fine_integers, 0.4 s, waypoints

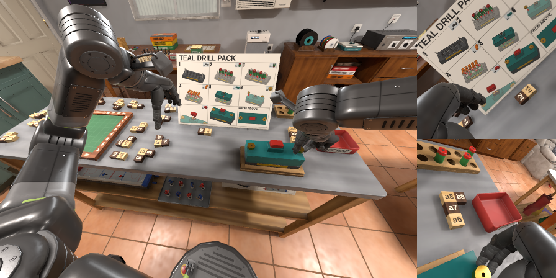R 489 -153 56, 0 0 -100, 72 -69 0, 16, tips 16 31 124, 23 63 125, 6 61 125, -10 43 56, -22 42 51. L 420 256 167, -1 0 -100, -100 0 1, 96, tips 15 12 123, 21 -106 124, 4 -106 125, -13 -107 122, -28 -104 102. Base. Head 18 40. Camera 136 28 413, 64 24 -73, 31 -95 -4
48867,-15319,5583,28872,12378,-21,1594,1635,3085,12407,2330,6268,12525,584,6090,12504,-1043,4274,5573,-2209,4177,5074,41990,25578,16716,22193,-22163,-40,9600,1506,1203,12307,2110,-10570,12422,400,-10624,12529,-1253,-10688,12155,-2815,-10440,10220,0,0,0,3144,6997

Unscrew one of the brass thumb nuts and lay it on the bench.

48812,-15357,5577,22347,22089,-71,94,1628,4754,11906,2184,5443,12290,581,5292,12188,-1079,4307,5528,-2175,4175,5075,42026,25528,16726,22202,-22167,-54,9600,1501,1198,12309,2111,-10565,12424,400,-10619,12530,-1256,-10691,12154,-2816,-10436,10223,-1,4,0,3138,6996
